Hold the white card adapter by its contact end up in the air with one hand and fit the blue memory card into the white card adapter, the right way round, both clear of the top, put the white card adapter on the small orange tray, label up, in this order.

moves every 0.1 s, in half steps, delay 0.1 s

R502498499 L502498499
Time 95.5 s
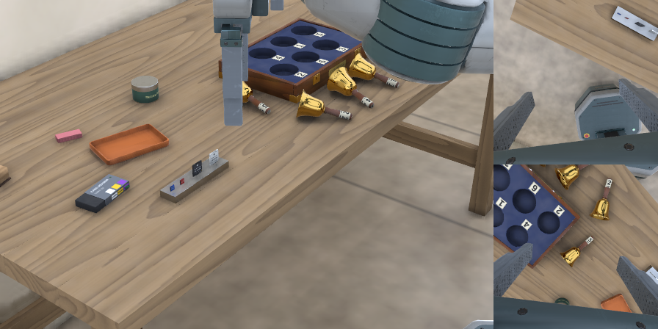C531 R511645644500600500495500400128e575588699 L492636515500600500505500600128e542579447

R503498498
R501500492498500501500
R501504479496498501500
R500510464491498502500
R498514448486496501500e484508489
R499518433483496501500e483508488
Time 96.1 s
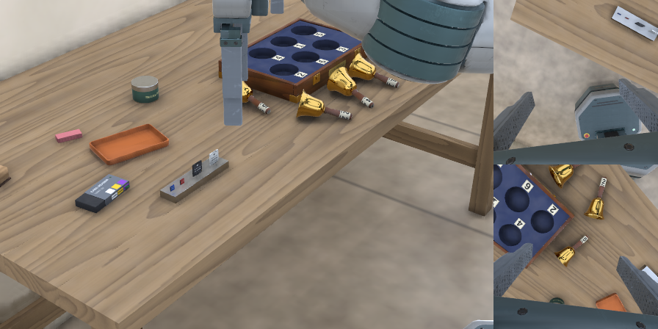C531 R510646640500600497496497400128e574589698 L492636515500600500505500600128e541579447

R500522417478494501500e477510483
R502524400473494501500e478516484
R504524386467494500500e473522481
R510522374464496500500e473526481
R514520361460496498500e470526477
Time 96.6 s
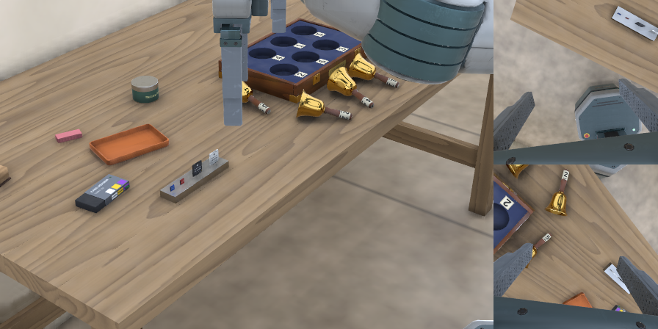C531 R510652619500598478500478402128e570591695 L492636515500600500505500600128e541580447

R521516350456498496500e469532476
R525510342452500494500e467536473
R532504337448502492500e471536475
R538496332446504489500e469542473
R540486331445506487500e467546467
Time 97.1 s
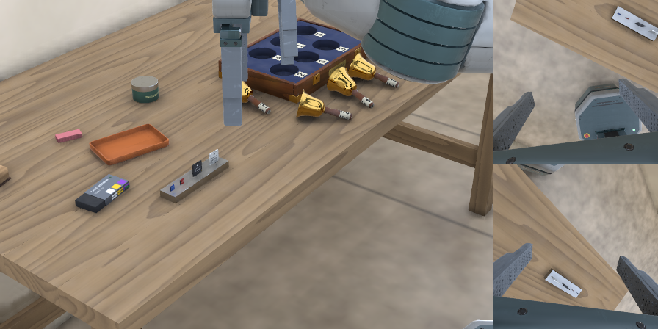C531 R515655586505584447499447415128e564597690 L492636515500600500505500600128e541579447

R542472332444510483500e465546464
R543466339443514478500e468552464
R542454344441516475500e468556461
R538450355441520469500e471564462 L504500499
R534446366442522467500e474566462
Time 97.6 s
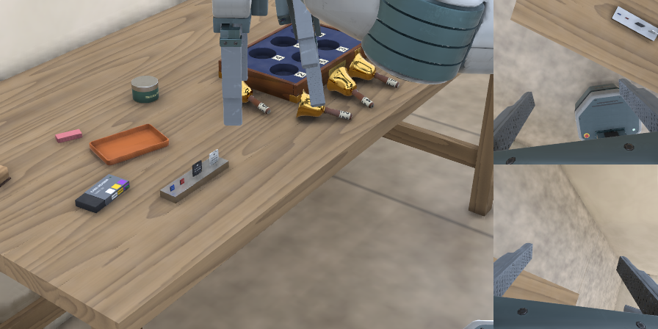C531 R524649550509554416482418445128e557606683 L492636515500600500505500600128e542579447

R524444381445526464500e476564463
R517446394448530462500e478568459
R508448406451532459500e480570457
R501454419453534455500
R492464433459534453500
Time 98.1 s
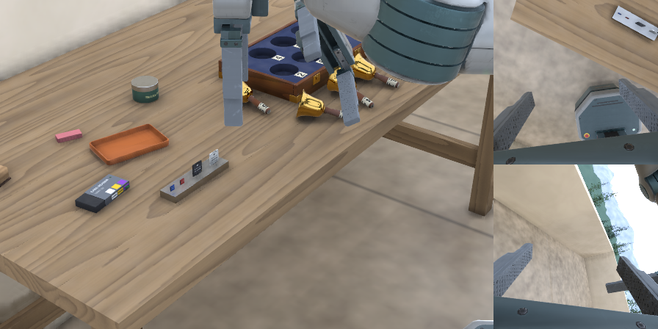C531 R528637525500516401449415486128e551618674 L492636515500600500505500600128e542579447

R487476447462536451500
R483488458468536451500e494574459
R480502467471536452500e497576457
R479514476476536453500e499572456
R479526483481536452500e500566457
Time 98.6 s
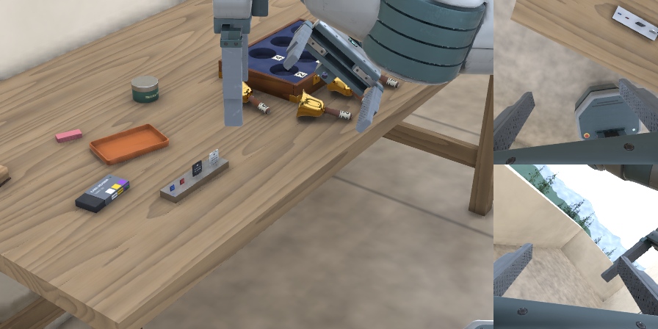C531 R524634514474495404423441524128e548632664 L492636515500600500505500600128e542579447

R484536489485534454500
R488546494489532456500
R493550500493530458500
R497554502495528461500
R502556506498526464500
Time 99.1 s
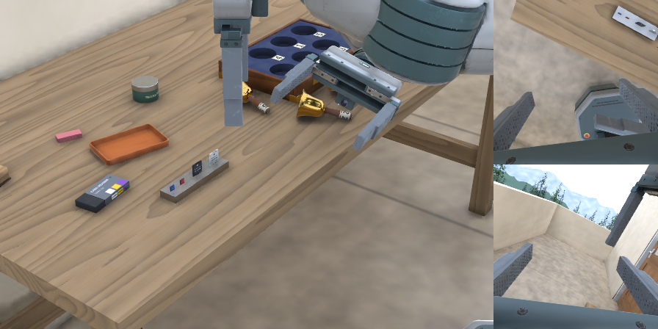C531 R520643512450499414417473548128e548645656 L492636515500600500505500600128e542580447

R506556508499524466500
R509554508501522469500
R512550509502520473500
R513544510505516476500
R513538510504514479500
